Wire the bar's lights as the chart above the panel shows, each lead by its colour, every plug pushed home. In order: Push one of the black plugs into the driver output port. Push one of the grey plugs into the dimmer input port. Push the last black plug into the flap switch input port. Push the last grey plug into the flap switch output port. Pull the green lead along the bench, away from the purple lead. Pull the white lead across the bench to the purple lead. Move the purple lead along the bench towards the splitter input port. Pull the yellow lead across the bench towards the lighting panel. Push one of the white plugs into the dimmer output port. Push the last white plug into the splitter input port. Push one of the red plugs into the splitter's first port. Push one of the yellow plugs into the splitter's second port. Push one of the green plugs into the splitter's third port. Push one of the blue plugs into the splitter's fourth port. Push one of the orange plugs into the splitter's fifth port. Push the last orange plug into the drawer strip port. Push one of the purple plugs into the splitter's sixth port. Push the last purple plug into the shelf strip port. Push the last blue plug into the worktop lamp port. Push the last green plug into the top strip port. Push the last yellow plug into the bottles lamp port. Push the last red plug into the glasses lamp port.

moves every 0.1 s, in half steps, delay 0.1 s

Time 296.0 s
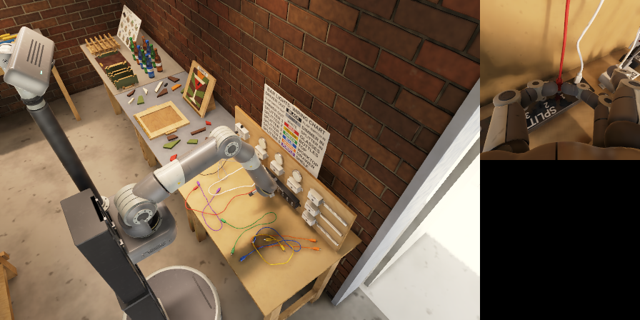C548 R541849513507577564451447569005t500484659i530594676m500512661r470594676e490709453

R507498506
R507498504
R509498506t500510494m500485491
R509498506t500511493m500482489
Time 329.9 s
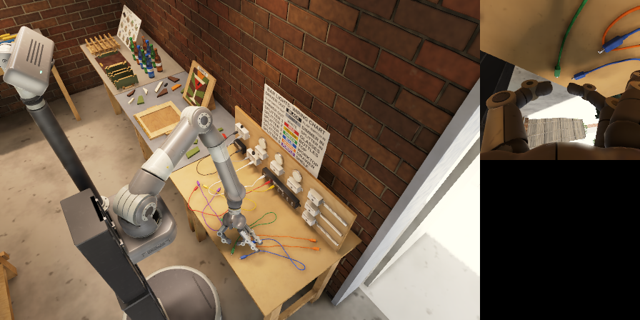C548 R497852423498589454597490477025t500475658i530624657m500523660r470622660e462701477

R497532489500512500500
R497538489500510500500
R500534494500506500500
R499530496
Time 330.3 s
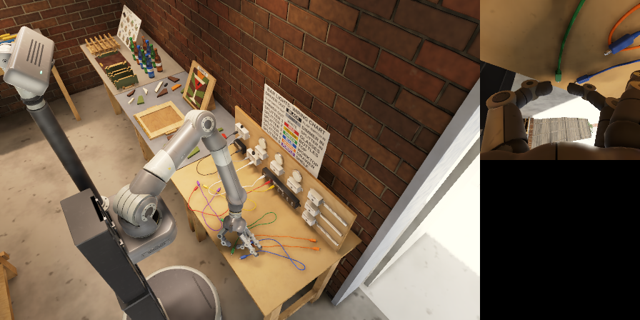C548 R497858421495588454595490471025t500475658i530624657m500523660r470622660e466708477

R498524499
R498514499
hold
hold
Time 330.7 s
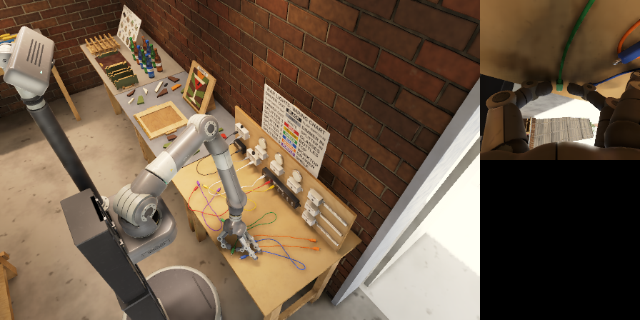C548 R496863421494588454595490470025t500475658i530624657m500523660r470622660e467711477

Rt500504500m500496500r500503497
Rt500505500m500495500
Rm500495500
Rt500504500m500495500
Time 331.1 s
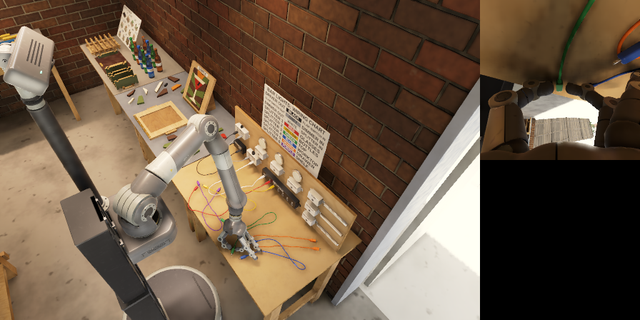C548 R496863421494588454595490470016t500479658i530624657m500518660r470621660e467711477

Rt500503500m500495500
Rt500503500m500495500
Rt500504500m500495500
Rt500504500m500495500
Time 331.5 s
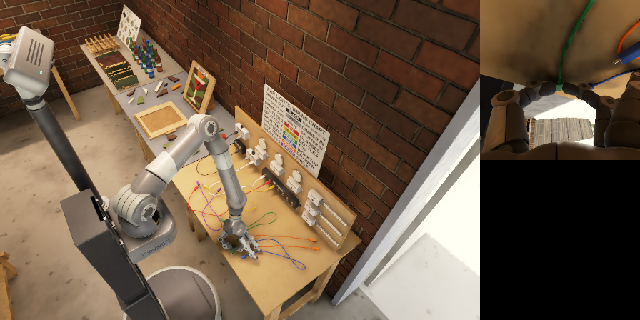C548 R496863421494588454595490470008t500482658i530624657m500513661r470621660e467711477

Rt500502499m500496498r500503497
Rt500503498i500498502m500494497r500501499
Ri500497503r500501499
Rr500501499
Ri500497502r500501499
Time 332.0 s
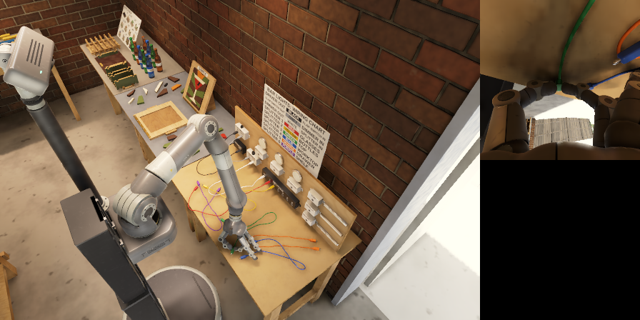C548 R496862421494588454595490470006t500483658i530622659m500512660r470619662e467711477

hold
Ri500498501
Ri500497502
R500498500
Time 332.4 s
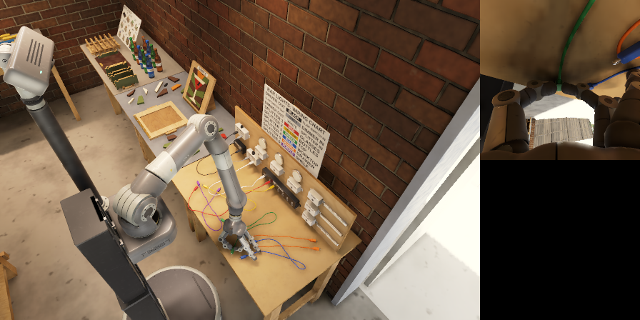C548 R496862421495588454595490470006t500483658i530619661m500512660r470617663e467711477

R500480500
R500460500e497458489
R499444504500498500500t500504498i500499501m500494497r500502498e486448492
R496436514500494500500i500497502m500493497
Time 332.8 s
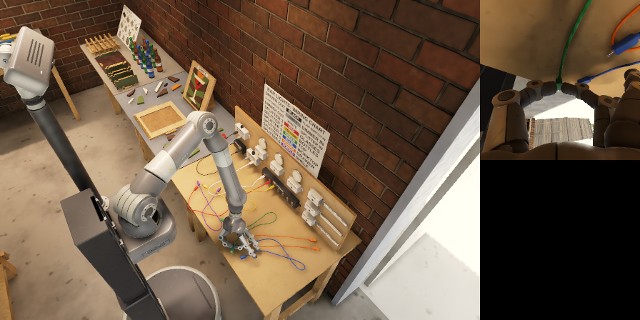C548 R496855421495589454595490471006t500483658i530617663m500512660r470617664e466703476

R490426537497482497500t500505497i500495504m500492496r500501499
R484418560493470496500t500506497i500495504m500491495r500501499
R480416577491462494500i500496503m500490495e372440531
R478418583492458492500t500507496i500497502m500490494
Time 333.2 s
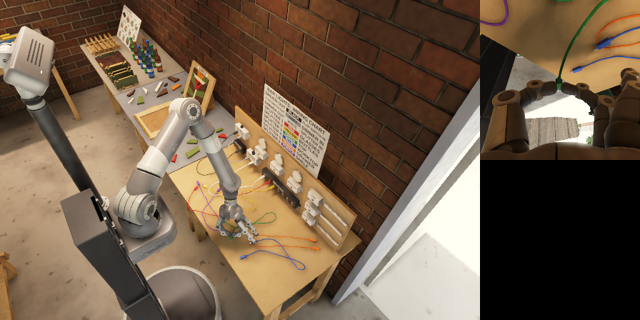C548 R494837433508587452599486491005t500483658i530612667m500512660r470613667e445689480

R478418585492456492500m500489494
R477416589492456492500t500508496m500488493
R476414591492454490500i500499501m500487493
R476414593495452488500
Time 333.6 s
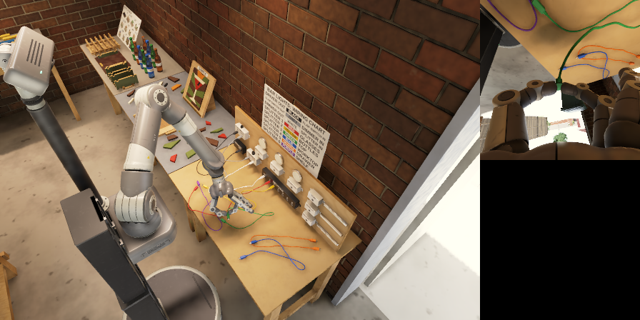C548 R489818453530584454595480525005t500483658i530610668m500512661r470613667e415677480

R476412591495452488500t500509495i500498501m500486492r500503498
R476410593497452489500m500485491
R476412593497454487500t500510494i500498501m500484490r500502498
R478412591499452487500
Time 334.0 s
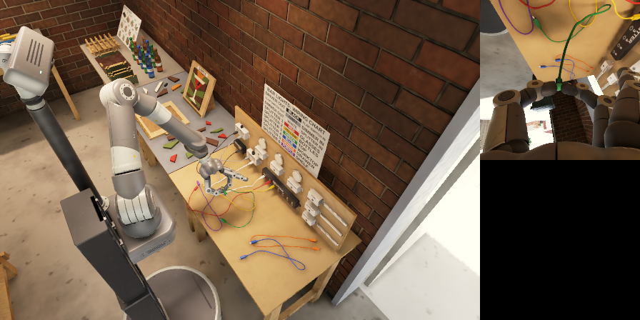C548 R485799473551580468578473556005t500483658i530608669m500511661r470614666e392667469

R486420587501450488500t500511493i500498502m500483489
R495434583503446488500i500497502r500502498
R514468566507446489500t500512493m500482488r500503498
R534508544508448492500
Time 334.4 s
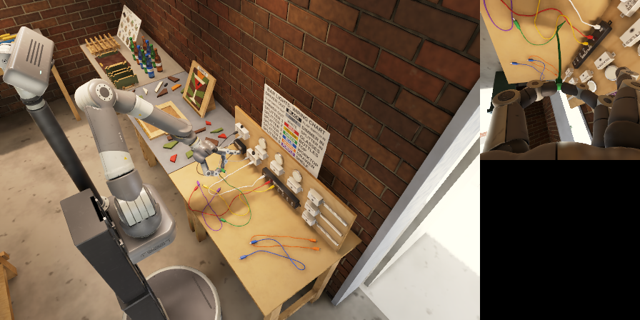C548 R484785491564576493548466581005t500483658i530605671m500511661r470609670e382661458

R546536522509452496500i500498501m500480487
R552552505508458500500t500513492i500497501r500501499
R553562495508464502500m500479486e529562570
R556566492509466504500t500514491i500497501m500478485e557564575
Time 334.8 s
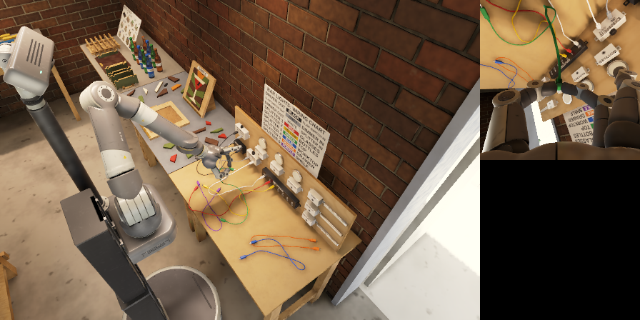C548 R494796494563576517521462590005t500483659i530602672m500511661r470610669e384672470

R560568491509464504500e579572578
R561572487509464504500t500515491i500498501m500477484r500502498e600578576
R564576486507464504500
R566578486507462506500t500516490i500497502m500476483r500502498
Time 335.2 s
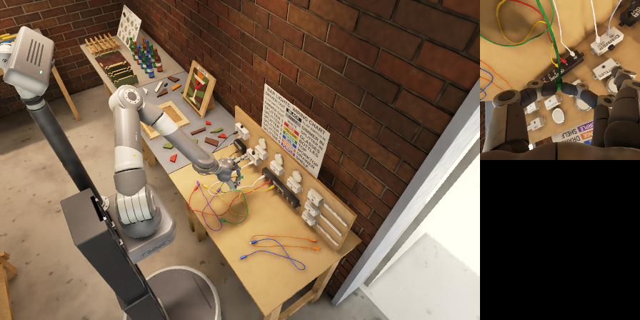C548 R507811492554576537498457590005t500483659i530600673m500512661r470606672e404688486

R565578488508462508500
R569578487508462508500t500516489i500497502m500474482r500504497e659582517
R571580488506460508500e655590501
R570580491506462508500e649590485
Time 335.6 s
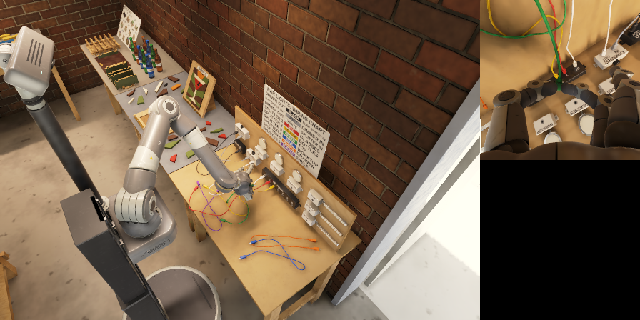C548 R521828491536576553475453584005t500483659i530597675m500512661r470603673e436706490

R575574497506464508500i500498501r500505497
R576568501504468507500
R575560505503474505500
R566548509503478505500
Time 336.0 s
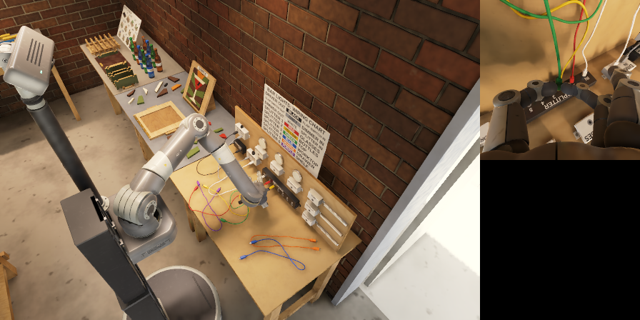C548 R537843492518576563458449575005t500483659i530595676m500511661r470607671e461722483

R553538510501482504500e553556470
R536524505501488502500
R518512503
Rt500516490i500499500m500475483
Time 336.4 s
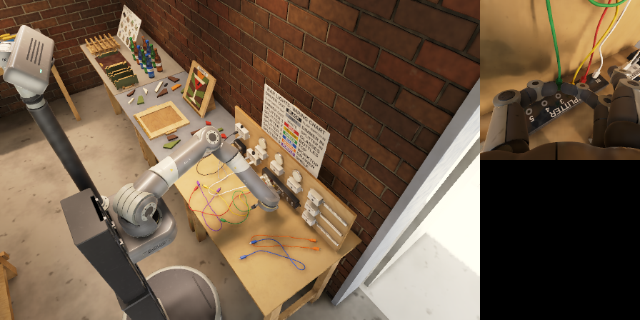C548 R545849493510576565452447570005t500483659i530595676m500511661r470608671e470731478

Rt500512492i500497501m500480487r500499501
Rt500509494i500495502m500485491r500498501
Rt500508495i500498501m500487492r500499500
Ri500501500
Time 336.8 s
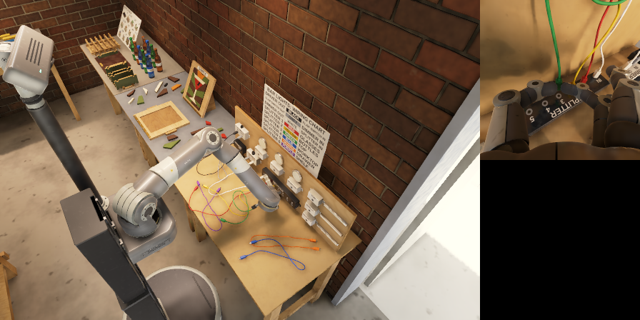C548 R545849493511575565452447570005t500483659i530591678m500511661r470605672e470731478

R503498503501498498500r500498501
R513496507501494498500i500502499r500495503
R520496511500492500500
R521498514
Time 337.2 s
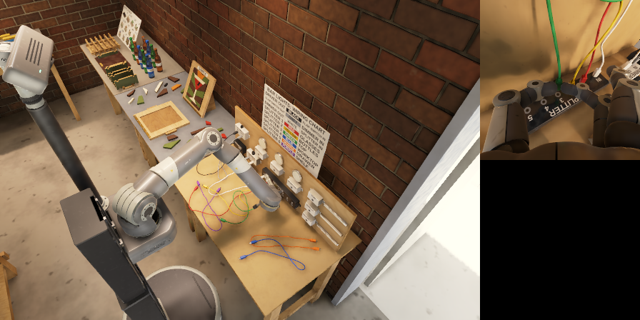C548 R547848495509575565450447568005t500483659i530594677m500511661r470602674e472732477

R519498513
R514498510
R511500507
R509502506
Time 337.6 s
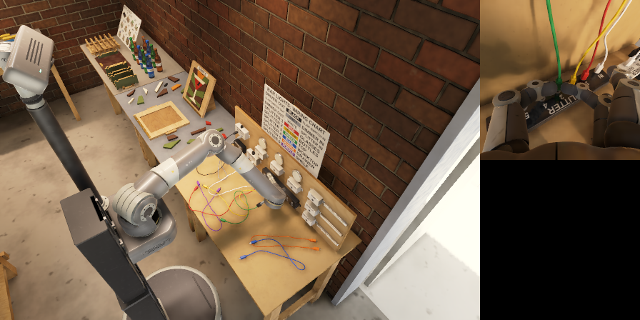C548 R551848497508575565449447568005t500483659i530594677m500511661r470601674e473733476

R509502506501500498500
R507500506
R505498503
R507498506t500510494m500484490
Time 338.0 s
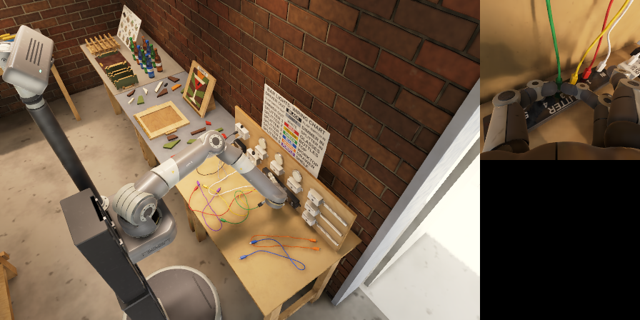C548 R552849498509575565449447568005t500483659i530594677m500511661r470601674e473733475

R508498508t500511493m500482488
R510498509t500513492m500480486
R510498509t500514491m500477485
R510498511t500516490m500475483
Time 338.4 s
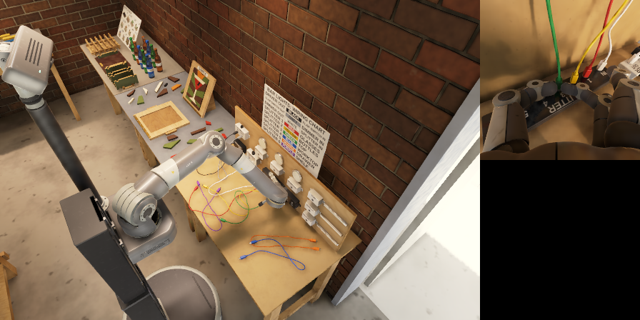C548 R553848498509575565449447568005t500483659i530594677m500511660r470601674e474734475

R510500511t500517489m500474482
R512500511
R511500513
R511500513
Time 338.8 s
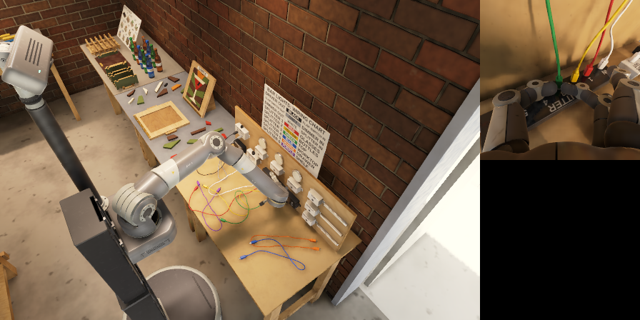C548 R554848499509575565449447568005t500483659i530594677m500511660r470601674e474734475

R511500513
hold
hold
hold
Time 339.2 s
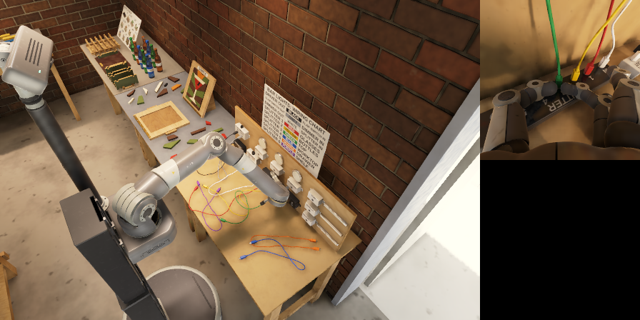C548 R555848500509575565449447568005t500483659i530594677m500511660r470601674e475734474

hold
R503500505t500510494m500485491
R501500504t500501499m500498499
Rt500499500m500501500
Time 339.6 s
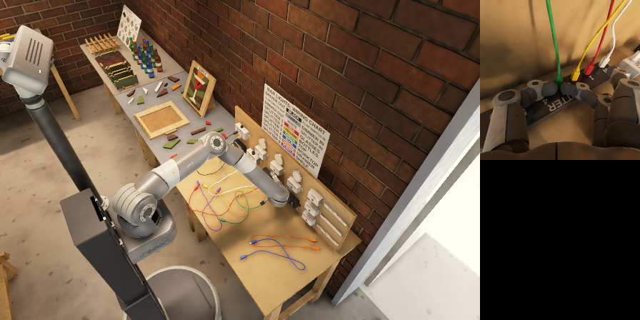C548 R555848500509575565449447568005t500483659i530594677m500511660r470601674e475734474

R499500504t500497500m500503500
R490508499505504503500t500496500m500505500e500506500
R481514493509508504500t500502499i500531480m500495500r500524482
R485512494508504502500t500502499m500495500
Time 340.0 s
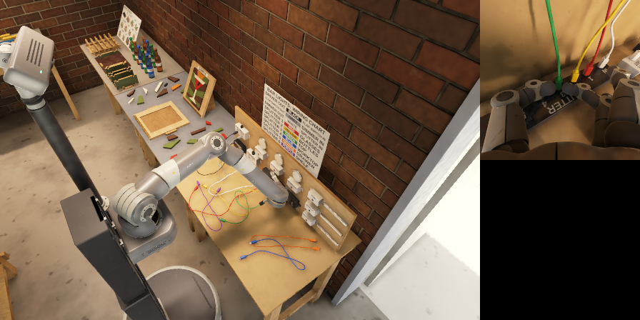C548 R553850500510573568452444567010t500480659i530602673m500514661r470606671e475735474

Rt500505498i500522484m500496497r500518486
Rt500511494i500501499m500487490r500501499
Rt500516491i500492506m500479484r500494505
Rt500517490m500476483r500492506
